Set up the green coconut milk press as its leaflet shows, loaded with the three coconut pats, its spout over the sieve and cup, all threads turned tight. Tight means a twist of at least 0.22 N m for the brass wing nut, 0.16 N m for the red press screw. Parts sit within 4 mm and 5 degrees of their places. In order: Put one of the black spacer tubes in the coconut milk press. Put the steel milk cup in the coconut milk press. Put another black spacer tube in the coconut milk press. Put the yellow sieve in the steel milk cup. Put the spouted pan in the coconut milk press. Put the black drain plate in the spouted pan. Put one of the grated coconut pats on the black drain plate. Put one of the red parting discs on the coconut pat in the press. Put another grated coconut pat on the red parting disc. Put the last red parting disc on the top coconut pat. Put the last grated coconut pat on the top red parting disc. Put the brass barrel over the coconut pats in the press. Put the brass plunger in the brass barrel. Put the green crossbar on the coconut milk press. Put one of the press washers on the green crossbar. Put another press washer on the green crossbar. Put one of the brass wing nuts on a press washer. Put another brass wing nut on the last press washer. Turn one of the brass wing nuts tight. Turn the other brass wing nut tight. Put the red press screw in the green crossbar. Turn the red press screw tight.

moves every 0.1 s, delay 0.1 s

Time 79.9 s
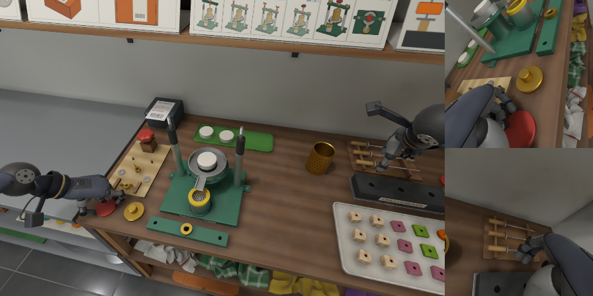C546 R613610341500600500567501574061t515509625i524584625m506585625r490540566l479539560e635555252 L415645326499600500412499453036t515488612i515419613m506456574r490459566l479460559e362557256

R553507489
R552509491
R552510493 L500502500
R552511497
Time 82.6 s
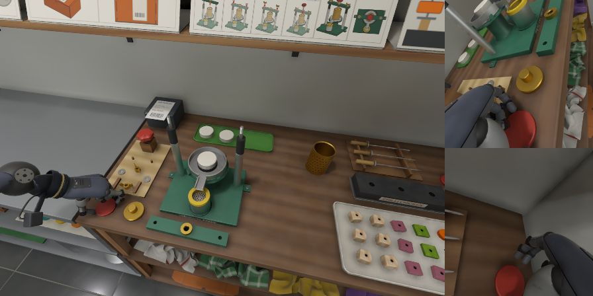C546 R680636349500600500567500574061t515509625i524584625m506585625r490540566l479539560e632564261 L415644326499600499412499453036t515488612i515417613m506456574r490459566l479460559e362557256

Li501506495
Lt500497499i500505499
Lt499498500i500503500r500500499
L500499500m500500498r500500497l500500498
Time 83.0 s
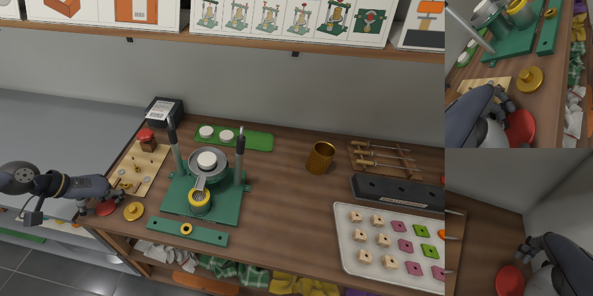C546 R680636349500600500567500574061t515509625i524584625m506585625r490540566l479539560e632564261 L415644326499600499412498453031t516484608i516420609m506456574r490459566l479460559e362557256

Lm500500497
Lm500500497r500500497l500500497
Lm500500497r500500498
hold
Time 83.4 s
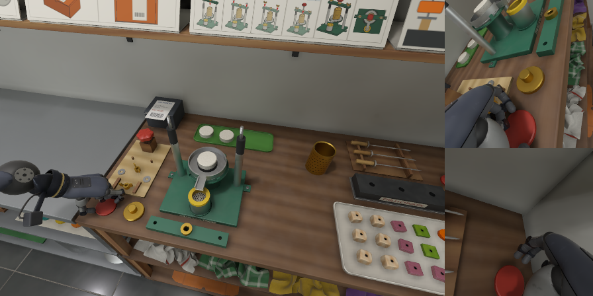C546 R680636349500600500567500574061t515509625i524584625m506585625r490540566l479539560e632564261 L415644326499600499412498453031t516484608i516420609m506456571r490459563l478460557e362557256

hold
L500494500
L500490500
L500492499
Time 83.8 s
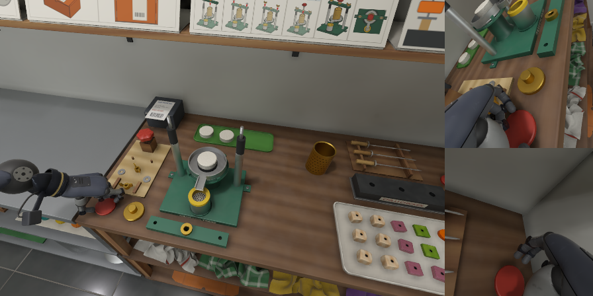C546 R680636348500600500567500574061t515509625i524584625m506585625r490540566l479539560e632564261 L415641326499600499412498453031t516484608i516420609m506456569r490460562l478460556e362556255

hold
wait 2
Rt500499500i499502500m500499500
Rt500495501i498507501m499490498 L500500500
Rt500488500i495514500m499470481
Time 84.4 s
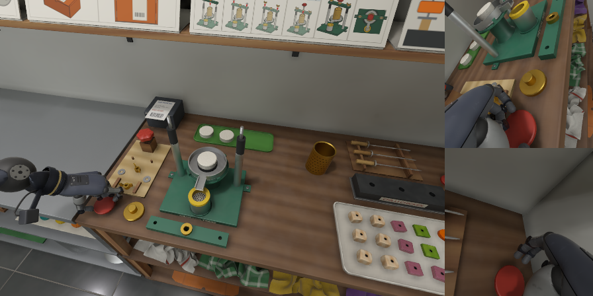C546 R680636349500600500567500574061t515508625i524585625m506584625r490540566l479539560e632564261 L415641326499600499412498453031t516484608i516420609m506456569r490460562l478460556e362556254

Rt500483499i494516499m500464463
Rt500485498i494512498m501473460
Ri496507498m501488472
Rt500496499
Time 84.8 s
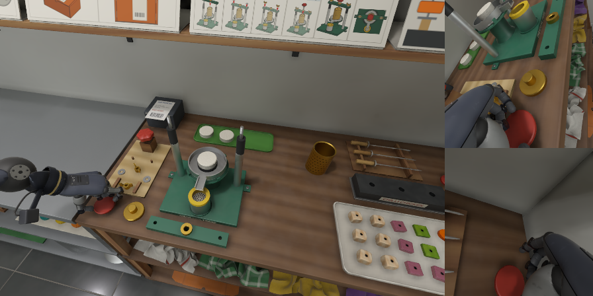C546 R680636349500600500567500574069t515490624i517603625m506545585r490540566l479539560e632564261 L415641326499600499412498453031t516484608i516420609m506456569r490460562l478460556e362556254

Rm500499493
Rm500500496
Rt500504501i499491502 L501498500
Rt500512502i499483499 L507489500
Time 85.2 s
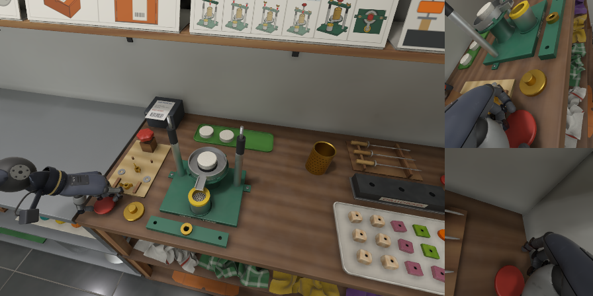C546 R680636349500600500567500574071t515488623i515605624m506543575r490540566l479539560e632564261 L415641326499600499412498453031t516484608i516420609m506456569r490460562l478460556e362556254

Ri500484497 L515479499
Rt500511499i500488490 L527472498
Rt500509494 L538468498
Rt500510490i500496493 L544468500500499500500
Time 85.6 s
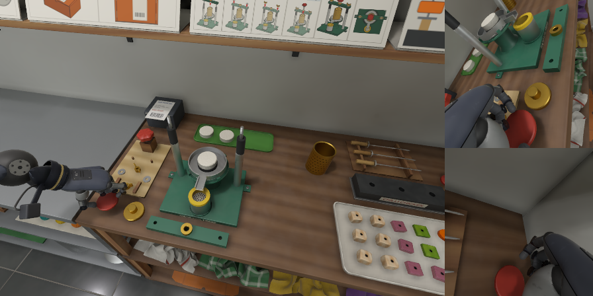C546 R680636349500600500567500574046t515502624i515584618m506543575r490540566l479539560e632564261 L424631325499600499412498453031t516484608i516420609m506456569r490460562l478460556e362556255

Rt500509493i500498499m500500499 L545471500500498500500
Rt500511501i501490496m500500497r500501498l500501498 L546474501500498500500
Rt500500499i500500498m500500499r500501500l501500500e500500499 L548476502500498499500e509498534
Rt500500497i500501500 L550478505500497499500
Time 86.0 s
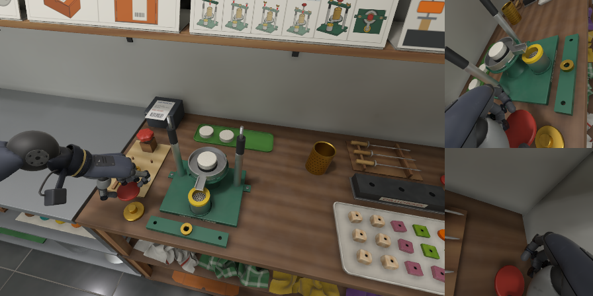C546 R680636349500600500567500574031t515515619i515577613m506543573r490540565l478539559e632564261 L444619325498600499413498451031t516484608i516420609m506456569r490460562l478460556e365556266

Rt500505496i500497501m500500499r500500499l500500499 L550480507500496500500
Rt500499496i500501500m500500501r500499500l499500500 L550484508500496500500
Rt500501500i501497498m500501500r500500499l500500499 L550485512500495499500
Rt500495498i500505499m500500501r500500501l500500501 L549488517500494499500e533494550
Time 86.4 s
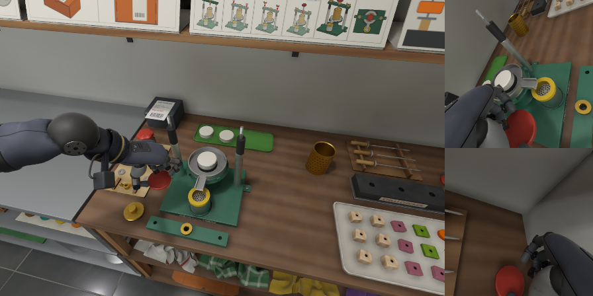C546 R680636348500600500567500574030t515515614i515578613m506543573r490540565l478539559e632564261 L465611329498600499415498447031t516484608i516420609m506456569r490460562l478460556e374555287

Rt500497498m500500501 L547491522500495499500e537494547
L541496530500496500500e537495541
L532500535500496500500
L520505530501497500500
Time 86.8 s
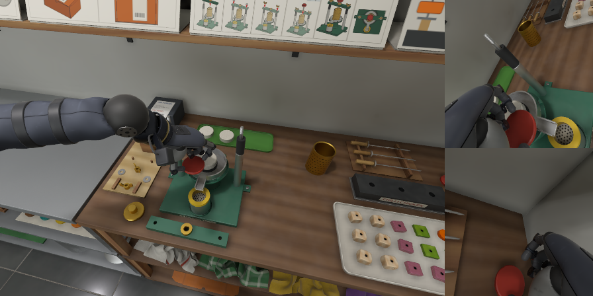C546 R680636348500600500567500574036t515512612i515582612m506543574r490540566l478539560e632564261 L485608340498600499419498441031t516484608i516420609m506456569r490460562l478460556e390553306

L509509521501498499500
L501507511
hold
hold
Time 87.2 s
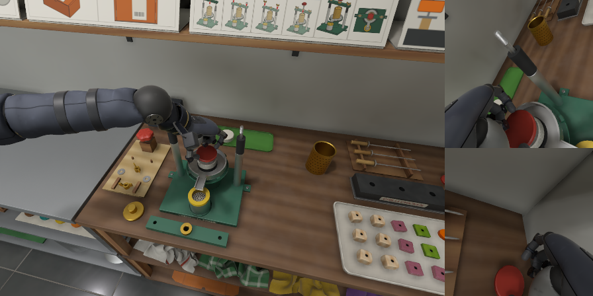C546 R680636348500600500567500574036t515512612i515582612m506543574r490540566l478539560e632564261 L489610348499600499421499439031t516484608i516420609m506456569r490460562l478460556e394554308

hold
hold
L500500500
R500500499
hold
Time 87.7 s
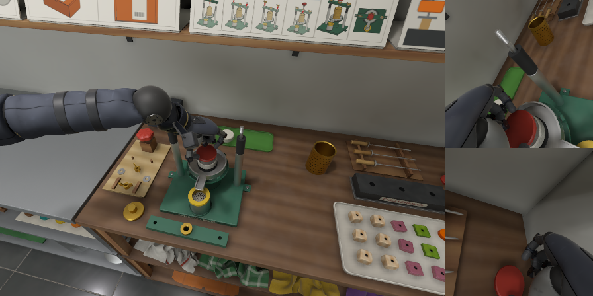C546 R680636348500600500567500574036t515512612i515582612m506543574r490540566l478539560e632564261 L489610348499600499421499439031t516484608i516420609m506456569r490460562l478460556e393554308

hold
hold
R500499500 L500505500
L500510500
L500511500
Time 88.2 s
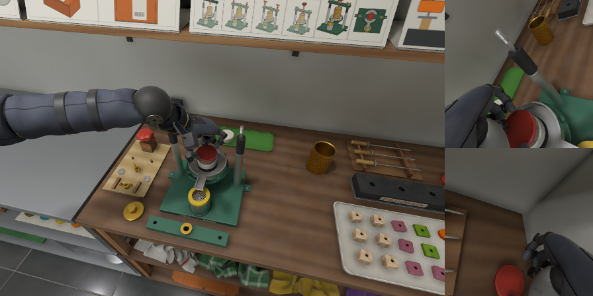C546 R680636348500600500567500574036t515512612i515582612m506543574r490540566l478539560e632564261 L489612348499600499421499439031t516484608i516420609m506456569r490460562l478460556e394555308

L500508500
hold
Lt500498500r500499499
L500498500t500499500i500501500r500500499
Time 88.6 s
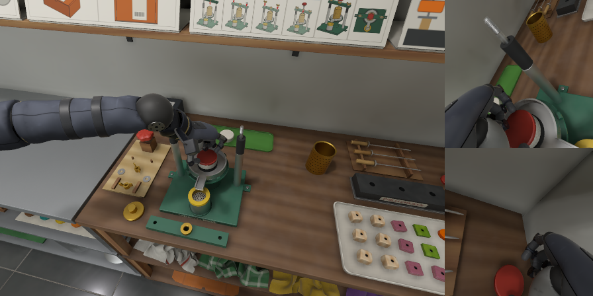C546 R680636348500600500567500574036t515512612i515582612m506543574r490540566l478539560e632564261 L489614348499600499421499439031t516484608i516420609m506456569r490459562l478460556e394556308

L500497500t500501501i500499501r500501500
Lt499502503i499497504r500500501
Lt499503504i499497505m500500501r500500501
Lm500500503r500500502l500500502
